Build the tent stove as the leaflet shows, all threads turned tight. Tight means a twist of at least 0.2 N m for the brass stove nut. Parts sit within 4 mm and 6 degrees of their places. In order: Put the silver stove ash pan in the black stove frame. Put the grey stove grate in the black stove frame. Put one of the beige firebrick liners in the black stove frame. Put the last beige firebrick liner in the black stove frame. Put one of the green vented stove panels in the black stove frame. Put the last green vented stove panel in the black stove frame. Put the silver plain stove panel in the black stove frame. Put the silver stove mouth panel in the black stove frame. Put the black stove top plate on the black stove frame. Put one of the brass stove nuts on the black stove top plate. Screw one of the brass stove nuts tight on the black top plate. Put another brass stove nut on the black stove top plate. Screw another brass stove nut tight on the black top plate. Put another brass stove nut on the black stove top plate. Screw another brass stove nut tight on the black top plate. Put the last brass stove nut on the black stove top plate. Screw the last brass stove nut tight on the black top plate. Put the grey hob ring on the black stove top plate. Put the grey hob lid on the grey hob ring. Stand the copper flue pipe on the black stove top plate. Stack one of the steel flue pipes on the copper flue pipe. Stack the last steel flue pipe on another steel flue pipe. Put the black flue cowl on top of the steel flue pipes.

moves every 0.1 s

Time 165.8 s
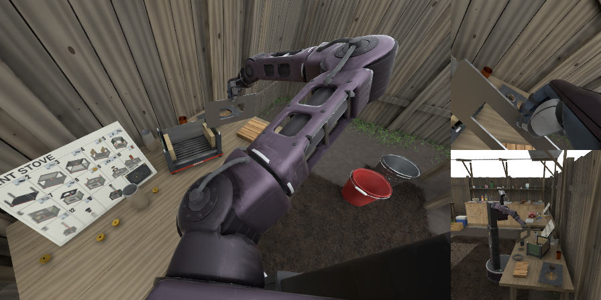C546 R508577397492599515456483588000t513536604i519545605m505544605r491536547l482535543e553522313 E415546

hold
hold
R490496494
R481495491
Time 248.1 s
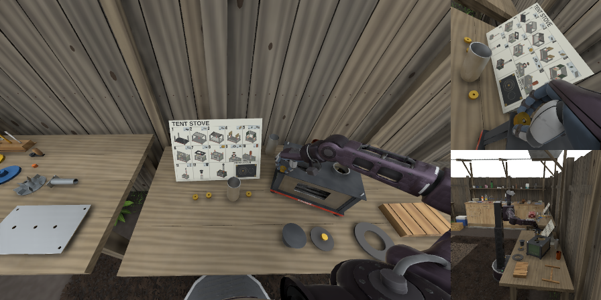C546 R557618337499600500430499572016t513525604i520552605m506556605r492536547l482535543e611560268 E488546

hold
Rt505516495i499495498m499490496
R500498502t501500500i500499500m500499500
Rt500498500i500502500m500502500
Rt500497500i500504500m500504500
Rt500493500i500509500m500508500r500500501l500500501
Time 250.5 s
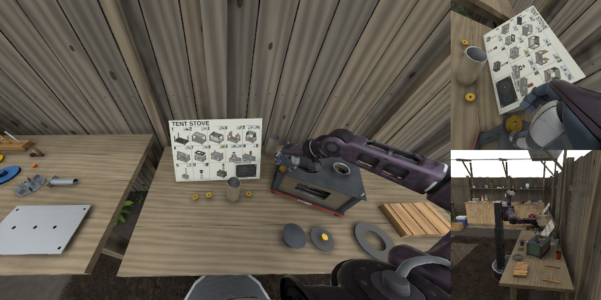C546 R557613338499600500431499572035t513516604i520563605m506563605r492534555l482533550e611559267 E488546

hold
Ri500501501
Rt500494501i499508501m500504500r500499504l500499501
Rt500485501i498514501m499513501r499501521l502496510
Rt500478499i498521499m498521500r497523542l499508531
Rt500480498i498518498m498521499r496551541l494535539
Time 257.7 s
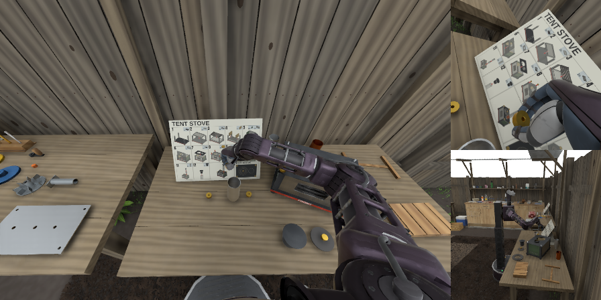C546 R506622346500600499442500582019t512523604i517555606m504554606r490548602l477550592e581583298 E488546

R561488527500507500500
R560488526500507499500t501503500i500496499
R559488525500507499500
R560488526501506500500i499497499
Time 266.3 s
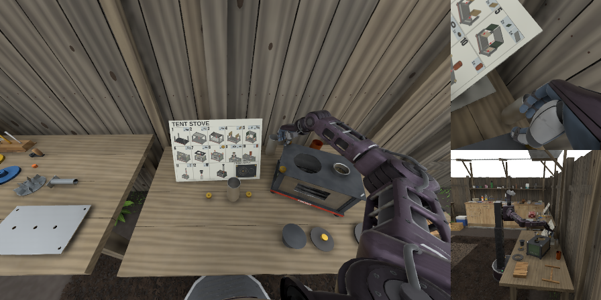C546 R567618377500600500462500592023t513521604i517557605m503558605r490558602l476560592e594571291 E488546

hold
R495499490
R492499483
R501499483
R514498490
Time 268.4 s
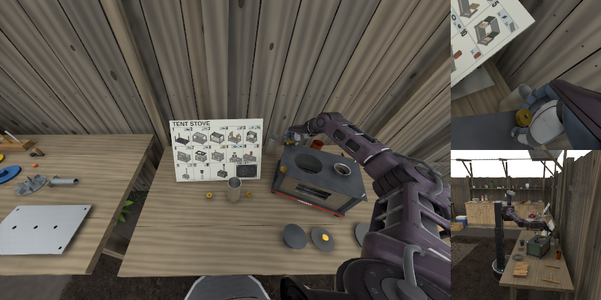C546 R577618375500600500461500592027t513521605i518562606m503560606r490559602l476560592e597571288 E488546

R503499514r500499500
R483499508e492499509
R470499498r500501500e500497500
R466499489
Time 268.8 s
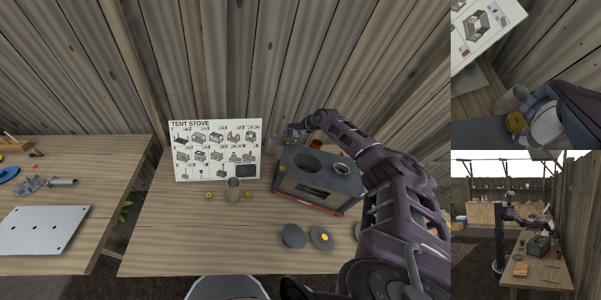C546 R575618379500600500462500592026t510519605i517557605m503558605r490557602l476560592e593570292 E488546

R468499482
R478499480t506508499
R498500483t502503499
R516499490t500501500
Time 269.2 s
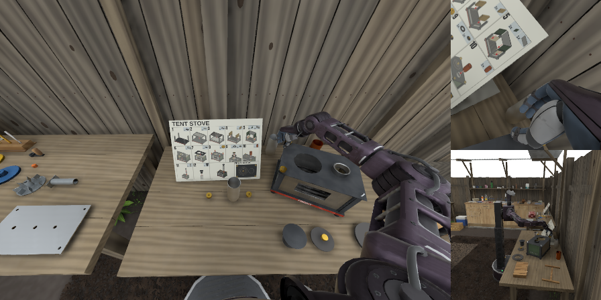C546 R566618372500600500462500592023t513522604i517557605m503558605r489558602l476560592e597570288 E488546

R529499500t499499500
R534499509
R531500516r500493499
R522500518
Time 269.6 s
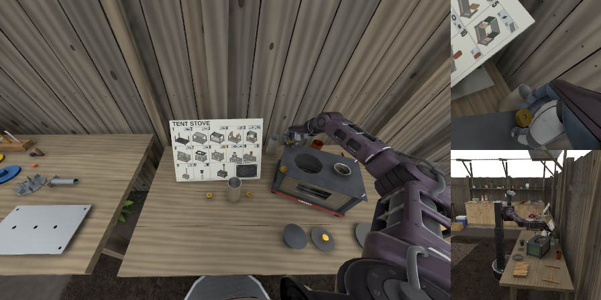C546 R577618375500600500461500592028t513521604i518562606m503560606r489559602l476560592e597570288 E488546

R503500514m500497499r500499500
R483499508
R469498498
R466498489
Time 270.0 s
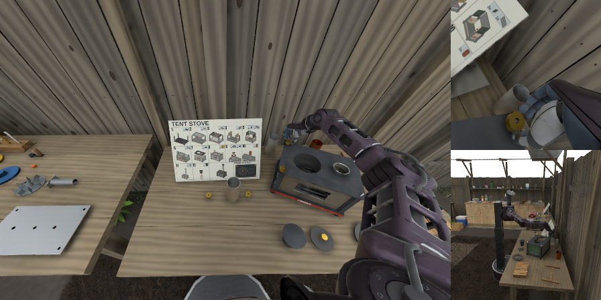C546 R575618379500600500462500592026t510519604i517557605m503557605r490558602l476560592e593571292 E488546

R469499482t506505500
R479499480t506508500
R498500483t502503500
R515500490
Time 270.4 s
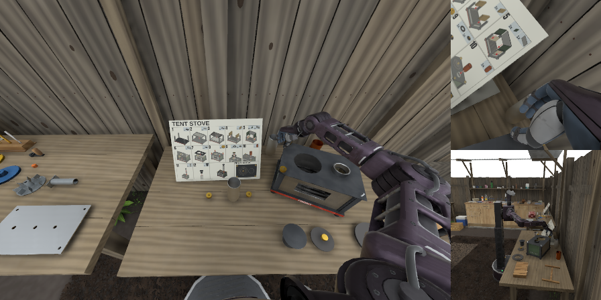C546 R566618373500600500462500592023t513521604i517557605m503557605r490558602l476560592e597570288 E488546

R528499501t499499500
R534499510
R532500516
R522500517r500497499
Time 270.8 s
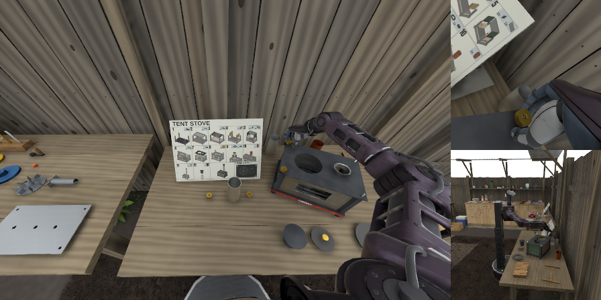C546 R575618374500600500461500592028t513521604i518560606m503562606r490559602l476560592e597570289 E488546

R503500513
R483499508
R469499498r500501500e499498502
R466499491
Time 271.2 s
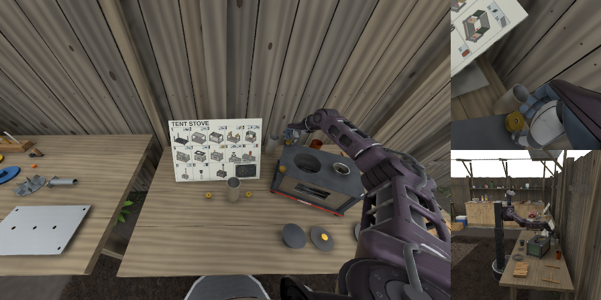C546 R574618379500600500462500592028t508516605i517557605m503557605r490558602l476560592e593570292 E488546

R473499490t506505500
Rt506509499
Rt502503499
Rt500501500
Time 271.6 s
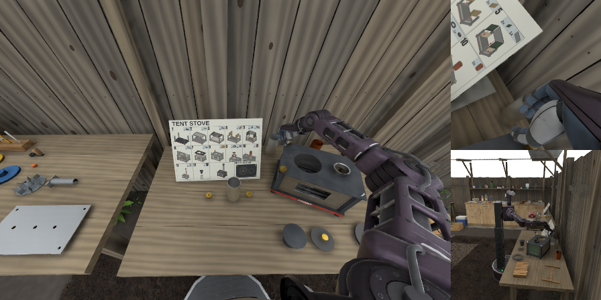C546 R567618377500600500462500592023t514522604i517557605m503557605r490558602l476560592e594570291 E488546

Rt499499500
R496499494
R491499486
R496499483
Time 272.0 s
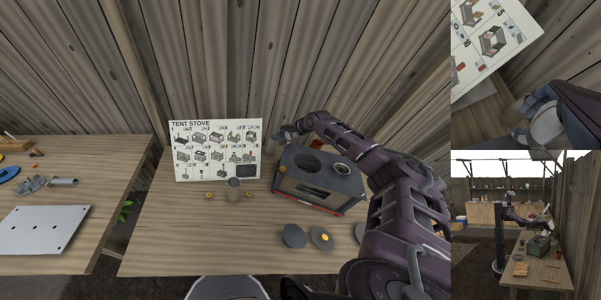C546 R566618375500600500462500592024t513521604i517557605m503557605r490558602l476560592e595570290 E488546

R509499486
R522499495
R531499505
R534500513r499495500
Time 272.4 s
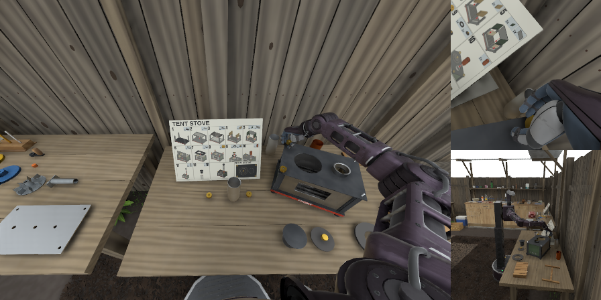C546 R572617373499600500461500592025t513521604i517557605m504561606r490564603l476560592e598569287 E488546

R530500518r500493499
R513500516m500494499r500498500
R493499512m500499500
R475499503
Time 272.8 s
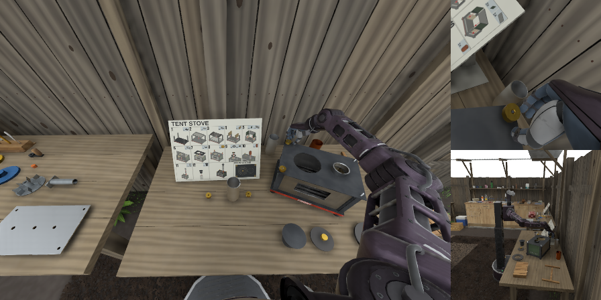C546 R577618379499600500462500592024t513521604i517557605m503557605r490558602l476560592e593570292 E488546

R466499493
R467499485
R472499481t507507500
R488500481
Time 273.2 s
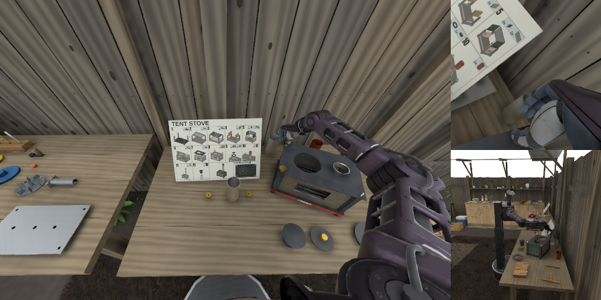C546 R566618375500600500462500592025t512520604i517557605m503557605r490558602l476560592e595570290 E488546

R508499486t501501500
R523499495
R532499505t499500500
R535500514
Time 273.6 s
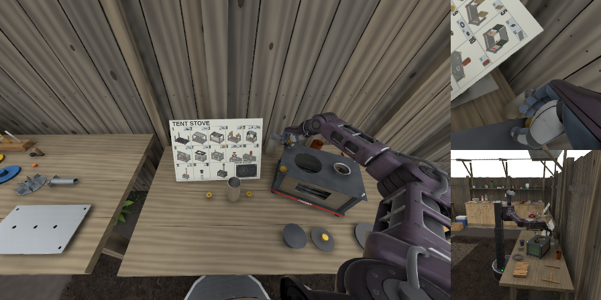C546 R570617372500600500461500592024t513521604i517557605m503558605r491564603l476560592e598569287 E488546

R529500518r499493498
R513500516m500494498r500498499
R492499511m500498499e489499512
R475498503m500500501r500501501e495499505
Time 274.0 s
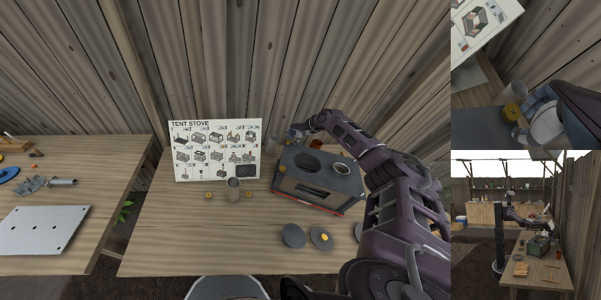C546 R578618378499600500462500592024t512521604i517558605m503557605r489557602l476560592e593570292 E488546

R466498493m500501501e502498498
R467499485t503502500
R472499480t508508500
R489500482
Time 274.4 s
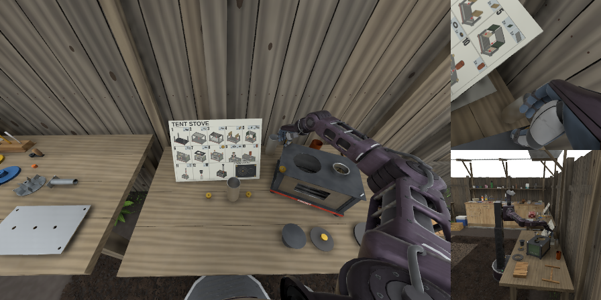C546 R567618376500600500462500592026t512519605i517557605m503558606r489558603l476560592e595570290 E488546

R508500486t500501500
R522499495
R531499505
R534500513r500495499
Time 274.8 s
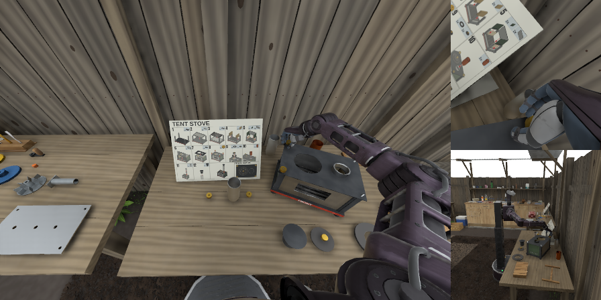C546 R572618373500600500461500592026t513521605i517557605m504562606r489563603l476560592e598569287 E488546

R528500517m499496499r500494498
R518498515m500494498r500498499
R507495508m500498499
R500494502r500501500
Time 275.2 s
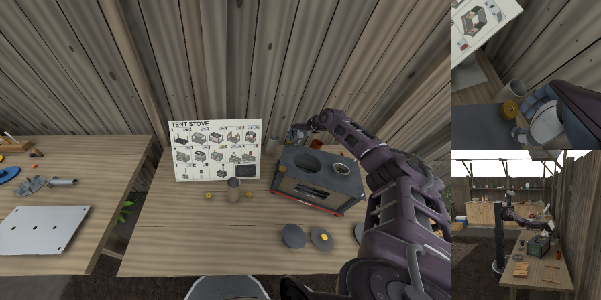C546 R579618378500600500462500592024t513521605i517557605m503557605r489557602l476560592e594570291 E488546

hold
hold
hold
Ri500501500
Rt500497501i500505501m500502501r500499500
